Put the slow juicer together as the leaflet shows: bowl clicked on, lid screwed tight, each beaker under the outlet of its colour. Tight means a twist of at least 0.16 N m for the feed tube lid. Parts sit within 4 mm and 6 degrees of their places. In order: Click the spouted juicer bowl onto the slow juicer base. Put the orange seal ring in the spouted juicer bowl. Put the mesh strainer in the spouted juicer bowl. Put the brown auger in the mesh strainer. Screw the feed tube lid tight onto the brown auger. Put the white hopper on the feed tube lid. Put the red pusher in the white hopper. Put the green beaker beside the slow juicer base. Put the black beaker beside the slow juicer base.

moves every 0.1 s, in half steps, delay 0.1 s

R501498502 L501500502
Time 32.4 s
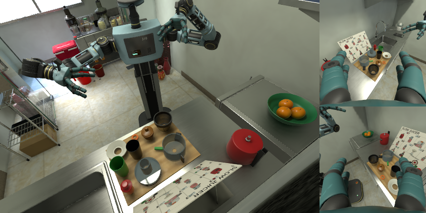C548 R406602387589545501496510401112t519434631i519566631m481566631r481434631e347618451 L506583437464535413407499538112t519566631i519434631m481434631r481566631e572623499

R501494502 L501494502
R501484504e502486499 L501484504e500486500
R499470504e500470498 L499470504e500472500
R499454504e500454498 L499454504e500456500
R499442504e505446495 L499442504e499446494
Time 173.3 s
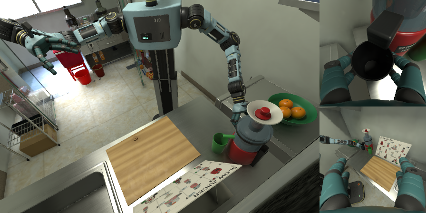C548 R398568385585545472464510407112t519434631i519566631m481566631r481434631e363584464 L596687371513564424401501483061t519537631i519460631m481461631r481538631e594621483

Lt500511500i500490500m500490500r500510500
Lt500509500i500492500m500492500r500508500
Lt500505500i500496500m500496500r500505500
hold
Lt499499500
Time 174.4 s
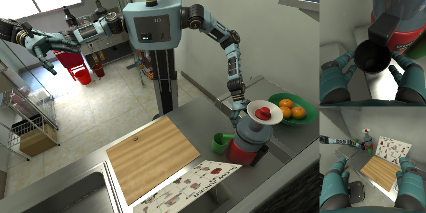C548 R399568385585545472464510407112t519434631i519566631m481566631r481434631e363584464 L595684374513564424401501483078t518547631i519452631m481453631r481547631e595619487

L489436569
L489436569
L488438567
L488442561e482480571
L492452553e473496567
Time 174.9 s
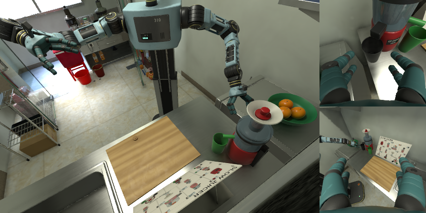C548 R399568385585545472464510407112t519434631i519566631m481566631r481434631e363584464 L593671389513564424401501484078t518547631i519452631m481453631r481547631e597611503

L495468535e476504544
hold
hold
hold
hold
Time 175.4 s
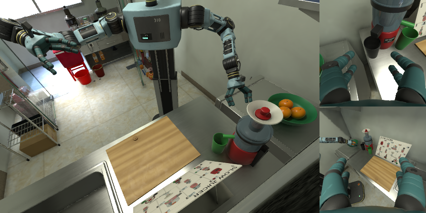C548 R398568385585545472464510407112t519434631i519566631m481566631r481434631e363584464 L591664396514564424401501483078t518547631i519452631m481453631r481547631e593610511

hold
hold
hold
hold
hold
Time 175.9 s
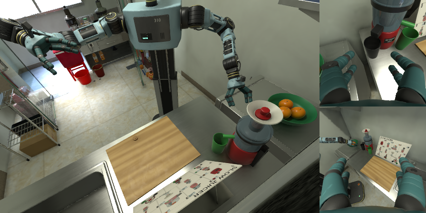C548 R399568385585545472464510407112t519434631i519566631m481566631r481434631e363584464 L591664396514564424401501483078t518547631i519452631m481453631r481547631e593610511

hold
hold
hold
hold
hold
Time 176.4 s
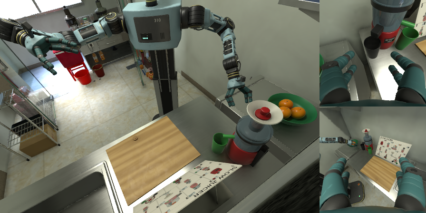C548 R399568385585545472464510407112t519434631i519566631m481566631r481434631e363584464 L591664396514564424401501483078t518547631i519452631m481453631r481547631e593610511

hold
hold
hold
hold
hold
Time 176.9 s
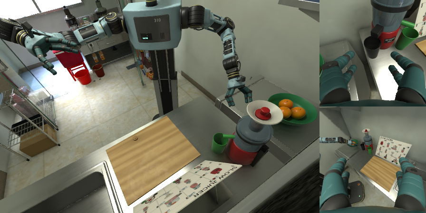C548 R399568385585545472464510407112t519434631i519566631m481566631r481434631e363584464 L591664396514564424401501483078t518547631i519452631m481453631r481547631e593610511

done
